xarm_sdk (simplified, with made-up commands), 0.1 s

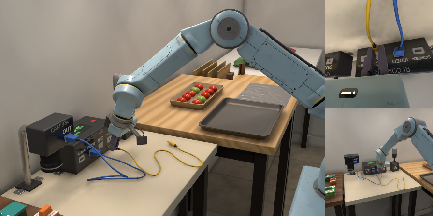R 716 108 28, 34 0 -94, 0 100 0, 10. Base. Camera 103 1030 554, 41 -85 -34, -90 -43 -1
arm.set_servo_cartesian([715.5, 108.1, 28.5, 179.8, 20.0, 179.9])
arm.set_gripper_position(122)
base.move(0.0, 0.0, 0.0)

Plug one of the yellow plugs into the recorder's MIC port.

arm.set_servo_cartesian([720.0, 108.0, 28.5, 179.8, 19.9, 179.9])
arm.set_gripper_position(0)
base.move(0.0, -0.1, 0.0)
